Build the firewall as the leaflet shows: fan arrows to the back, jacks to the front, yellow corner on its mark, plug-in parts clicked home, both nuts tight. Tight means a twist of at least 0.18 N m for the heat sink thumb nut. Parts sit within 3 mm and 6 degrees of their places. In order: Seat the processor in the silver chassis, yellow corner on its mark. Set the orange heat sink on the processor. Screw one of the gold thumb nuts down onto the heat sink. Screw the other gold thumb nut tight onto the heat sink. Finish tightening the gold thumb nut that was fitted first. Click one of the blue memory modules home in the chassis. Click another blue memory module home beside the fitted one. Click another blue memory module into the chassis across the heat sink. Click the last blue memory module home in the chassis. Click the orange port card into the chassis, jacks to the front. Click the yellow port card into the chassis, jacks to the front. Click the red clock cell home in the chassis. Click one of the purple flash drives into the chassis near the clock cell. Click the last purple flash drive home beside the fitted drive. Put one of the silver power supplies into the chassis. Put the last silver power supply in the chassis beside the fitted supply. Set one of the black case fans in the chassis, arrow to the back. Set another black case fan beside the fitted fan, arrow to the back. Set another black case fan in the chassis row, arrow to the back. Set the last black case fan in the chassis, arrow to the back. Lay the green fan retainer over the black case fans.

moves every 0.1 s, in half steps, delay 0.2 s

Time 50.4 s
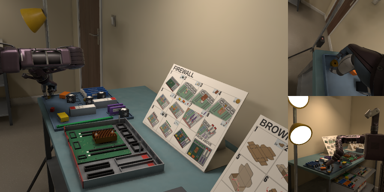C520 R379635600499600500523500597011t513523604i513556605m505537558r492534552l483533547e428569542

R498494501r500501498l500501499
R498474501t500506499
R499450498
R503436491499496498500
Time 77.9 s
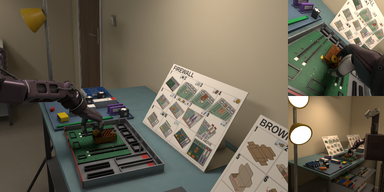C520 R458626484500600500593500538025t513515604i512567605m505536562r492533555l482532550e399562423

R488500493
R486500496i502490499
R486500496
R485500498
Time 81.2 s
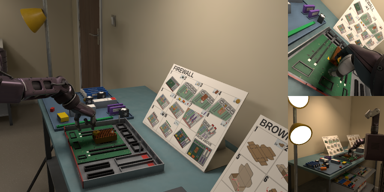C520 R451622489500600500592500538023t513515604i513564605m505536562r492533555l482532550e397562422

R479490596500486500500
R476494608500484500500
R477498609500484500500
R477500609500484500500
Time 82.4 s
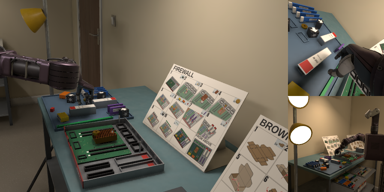C520 R439618547500600499576501565024t513514604i513564605m505536562r492533555l482532550e441564467

R474500606502484499500e511500603
R476500606502484499500e503502599
R475504604502484499500e496502597
R476510599500484500500
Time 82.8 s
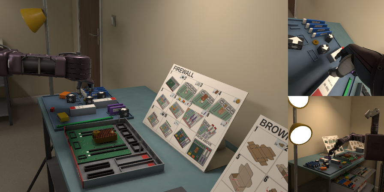C520 R435618569500600499569501573024t513514604i513564605m505536562r492533555l482532550e445564490

R478514592500484500500
R483520568502488499500
R488522541502492499500
R493518519
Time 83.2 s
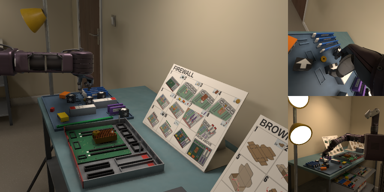C520 R430620589499600499560501580024t513514604i513564605m505536562r492533555l482532550e444565509

R497510505502498499500
hold
hold
R498500499
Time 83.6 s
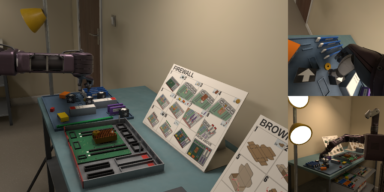C520 R429624595500600499557501582024t513514604i513564605m505536562r492533555l482532550e443567514

hold
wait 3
R497498497
hold
hold
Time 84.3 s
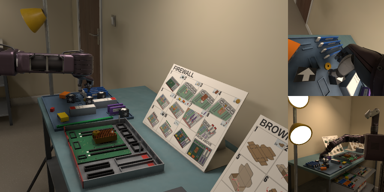C520 R429624595500600500557500582024t513514604i513564605m505536562r492533555l482532550e443568514

hold
R500502500
R502506501499498498500
R502516501
R498522501
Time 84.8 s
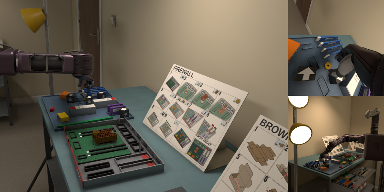C520 R429624595500600500557500582024t513514604i513564605m505536562r492533555l482532550e443568514

R496526499
R498526499
R498528501
R498528501
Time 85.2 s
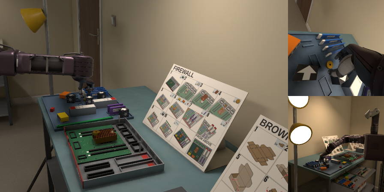C520 R430629595500600500556500583024t513514604i513564605m505536562r492533555l482532550e443570514

R498520501
R498512499
R498504499e500498500
R498502499e501494498
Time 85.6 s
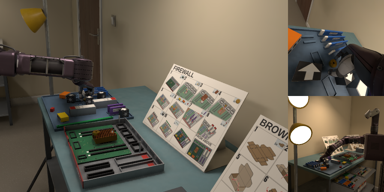C520 R430634595500600500556500583024t513514604i513564605m505536562r492533555l482532550e442573514

R498500501
hold
hold
Rt500505500i500495500
hold
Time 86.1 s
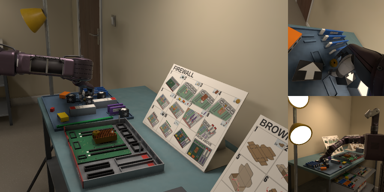C520 R430635595500600500556500583024t513514604i513564605m505536562r492533555l482532550e442573515

Ri500495500
Rt500504500i500494500
Rt500504500i500494500
Rt500504500i500494500
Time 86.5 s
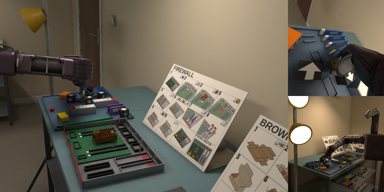C520 R430635595500600500556500583017t513518604i513559606m505536562r492533555l482532550e442573515

Rt500501500i500498500
Rt500504499i501495498
Rt500509498i501490497m500500498r500501498l501500498
Rt501512497i502487496m500500497r500500497
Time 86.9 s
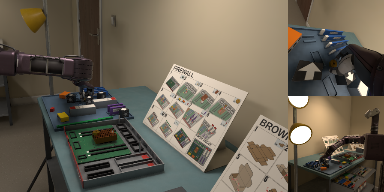C520 R430635595500600500556500583014t513520605i513556606m505536562r492533555l482532550e442573515

Ri502489497
Rt501513497i502489497m500500497r500500498l501500498
Rm500500497r500500498
Rt501510497i501490497r500500498l500500498
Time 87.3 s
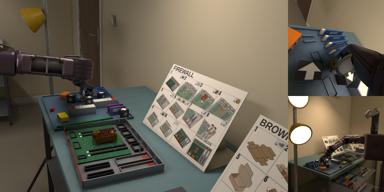C520 R430635595500600500556500583012t513521604i513554605m505536559r492533553l483532548e442573515

Rt500506499i500494499m500500497r500500498l500500498
Rt500505499i500495499r500500498
R498484501m500501499r500501499l500501499
R498460501
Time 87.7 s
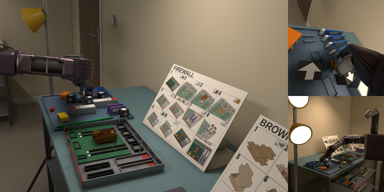C520 R430635595500600500556500583012t513521604i513555606m505537556r492533551l483533546e442573515

R498440499
R498436494500496500500
R505442482500492500500
R516454462500486500500
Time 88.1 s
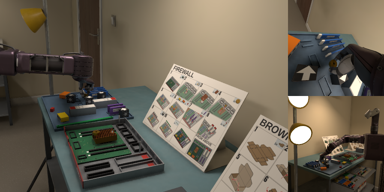C520 R430626595500600500556500583013t513521604i513555606m505537555r492534550l482534545e443570514

R527468437500482500500e515474420
R537478416500476500500
R542486404500474500500
R544492399498472501500i501493498
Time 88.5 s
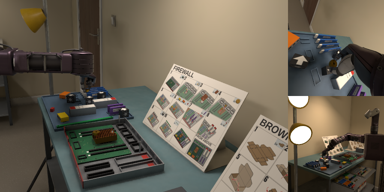C520 R434618585501600500547500588013t513521604i513555606m505537555r492534550l482534545e445564504

R544496399498472501500
R544498399500472500500i501494498
R544500399500472500500m500500501
R546500398498472501500
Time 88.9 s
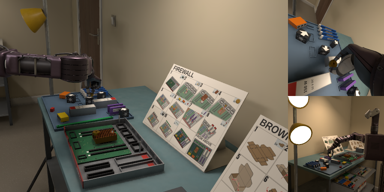C520 R443617565500600500529500596013t513521604i513554605m505537555r492534550l482534545e444563479

R545498401498472501500
R545498401500472500500t500508498i500493498r499501499l500501500
R545500401500472500500t501509498i501492498m500500499l500501499
R546500398500470500500t500506499i500495499
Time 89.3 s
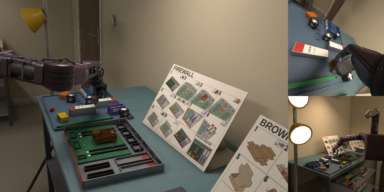C520 R453617544500600500510500600013t513521604i513554605m505537556r492534550l482534545e437564459

R546498398498470501500t500505499
R545498401498470501500t500506499i501493499
R546500402499472498500t500508498i501491498
R546500402499472498500t500509498i501490497m500500499r500501499
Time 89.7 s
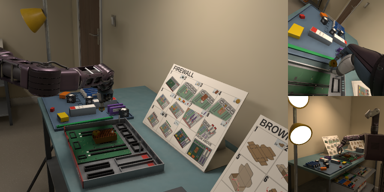C520 R462617522500600500490500600012t513521604i512555605m505537555r491535549l482535544e430564447

R544504405498472499500t500510498i502489497m500500498l500500499
R542508410498474501500t500511497r500501498
R534514425498478501500t501512497i502488497
R522518449500482500500
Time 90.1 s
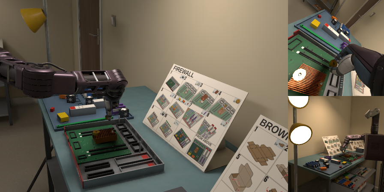C520 R472617502500600500471500596012t513521604i513554605m505537554r491536548l482535544e427564444

R511518474499488498500
R504514493t500508498i501492497
Rt500505499i501495498
R499502502m500500501r500500501l501500501
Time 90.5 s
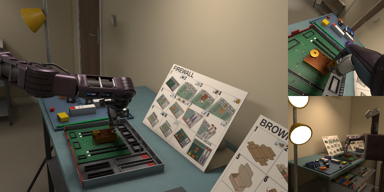C520 R476621493500600501461499592012t513522604i513554606m505537553r491536547l481535543e429564445

R498500501498500501500m500500502r500499502
hold
hold
hold
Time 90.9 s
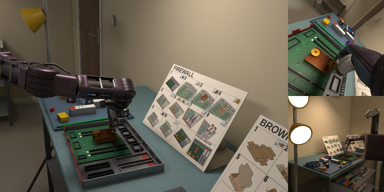C520 R476621492500600500461500592012t513521604i513555605m505537554r491535549l482535544e429564446

hold
R499498504
hold
hold
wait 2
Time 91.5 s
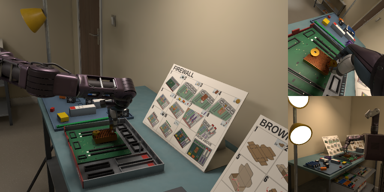C520 R476621493500600500461500592012t513521604i513555605m505537555r491535549l482535544e429564446

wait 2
R497500503
R497506503
R497510503
R497510503
R497510503
R498512501
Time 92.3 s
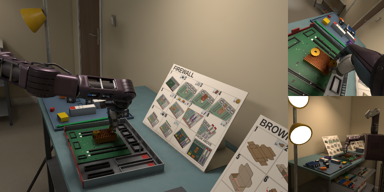C520 R476623493500600500461500592012t513521604i513555605m505537555r491535549l482535544e429564446

R498508501
hold
hold
R498500501499520498500
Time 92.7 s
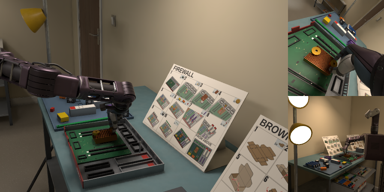C520 R476625493500600500461500592012t513521604i513554605m505537555r491535549l482535544e430565447

R500500500499540498500
R500498500500550500500
R500498500502550499500t501506499i500494499m500500501r500500501l500500501
R500496500502550499500i500495499
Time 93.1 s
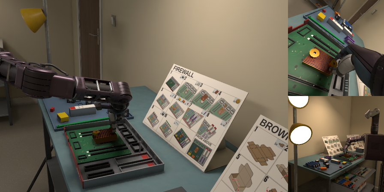C520 R476625493500600499478501597012t512521604i513555605m505537555r491535549l482535544e427564444

R498494499500546500500
R498496501500530500500t501505499
Rt502506499i501492498
Rt502507499i501491498m500500499r500500499l500500499
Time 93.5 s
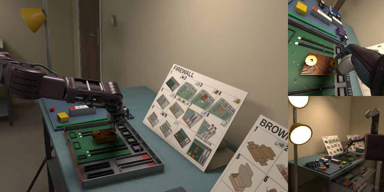C520 R476624493500600500511500599012t513522604i513556606m505537556r491535550l482534545e422563438

Rt502508498i501490497r500501498
Rt501510498i501489497m500500498l500500498
R498498501t501505499i501495499m500500499r500500499l500500499
R498500501t500499500i500501500m500500501r500499501l500500501
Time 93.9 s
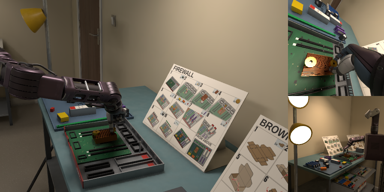C520 R476624493500600500513500599012t513522604i513555605m505537555r491535549l482534545e421563437

Rt500497500i500503500r500500501
R498498499t500495500i500504500r500500501
R497498497t500493500i500508500m500500502r500500502l500500501
Rt500495500i500506500m500500504l501499502
Rm500500505
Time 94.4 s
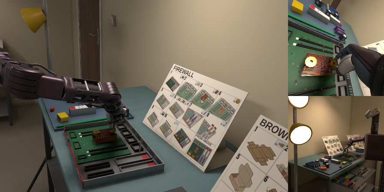C520 R476624493500600500513500599016t513519604i513558606m506537556r492535549l481534545e421563437

Rm500500504r500500502l500500502
Rm500500503l500500501
Rl500500501
R501498498r500500502l500500501
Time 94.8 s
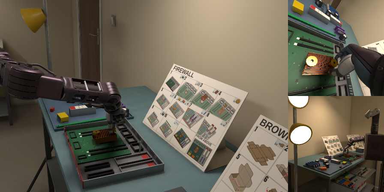C520 R476624492500600500513500599023t513515604i513564606m506537560r492535551l482534547e420563437

R502498493l500500501
R501500491l500500501
R501500489
R503500489r500499501l501500501
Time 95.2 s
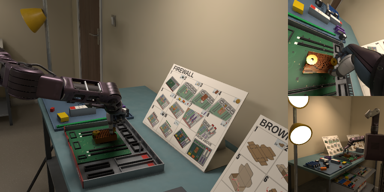C520 R476624491500600500513500599024t513514604i513564606m506537562r492535554l481534548e420563437

R503500489i500498500
R503500489i500496499
R500498487i501494499r500499501l500499501
R500498487i501493499
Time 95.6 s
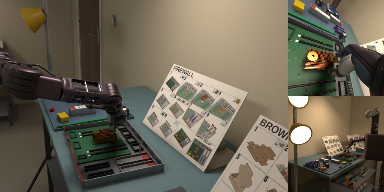C520 R477624489500600500513500599026t513514604i512568606m506537562r492534555l482534549e420563436

R502500487i501491499
R502500487i501489499
R498498486i502488499
R494498487i502488499
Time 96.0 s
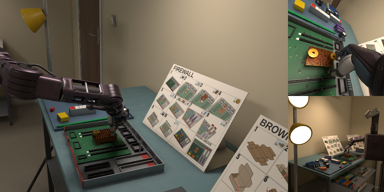C520 R478624487500600500513500599026t513514604i512569605m506537562r492533556l482533550e420563436

R490498488i502489500
R487500491
R486500494
R488500495i500504500
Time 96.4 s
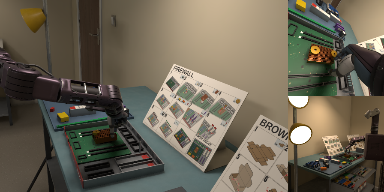C520 R478624484500600500513500599020t513514604i513557605m506537562r492533556l482533550e419563435

R489500497i500507500
R487500500i499507500
R486498502
R485498507i500505501
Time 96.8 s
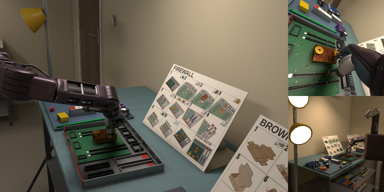C520 R475624483500600500513500599021t513515604i513559605m506537562r492533556l482533550e417562434

R486500510i500506501
R487500512
R489500512i500506501
R491500513i500507501
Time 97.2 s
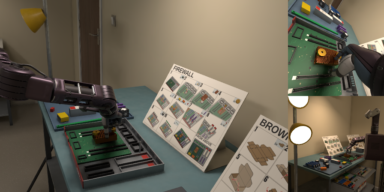C520 R473624483500600500513500599022t513515604i513561605m506537562r492533556l482533550e415562433

R494500514
R495500516i499507500
R496500516i499507500
R499500517i499507500
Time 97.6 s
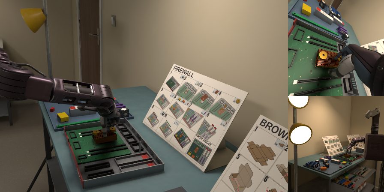C520 R471624485500600500513500599022t513515604i513562606m506537562r492533556l482533550e415561432

R503498516i499506500
R505498515
R508500514
R510500512i499502500
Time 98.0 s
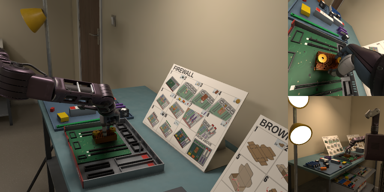C520 R471624487500600500512500599024t513515604i513566606m506537562r492533556l482533550e416561433

R511500509i500497500
R510498505i500495500
R511498503i500495500
R513498500i500494499
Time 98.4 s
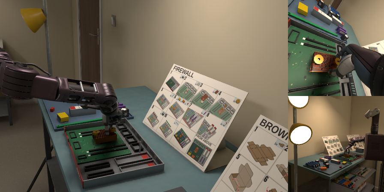C520 R473625489500600500512500599026t513514604i513568606m506537562r492533556l482533550e418562434

R511500497
R511500495i500493499
R510500491i500492499
R510500491
